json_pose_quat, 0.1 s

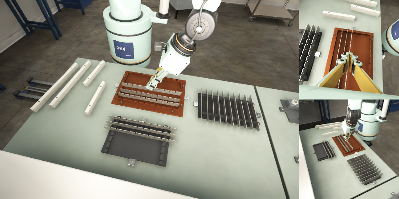R 433 233 64, 0 -42 -91, -100 0 0, 1. Camera 909 310 581, -60 -10 -79, -20 98 3
{"arm": {"position": [0.433, 0.233, 0.064], "rotation": [0.152, 0.692, -0.690, 0.150], "gripper": 0.001}}

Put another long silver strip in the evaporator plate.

{"arm": {"position": [0.433, 0.233, 0.060], "rotation": [0.146, 0.692, -0.692, 0.145], "gripper": 0.000}}
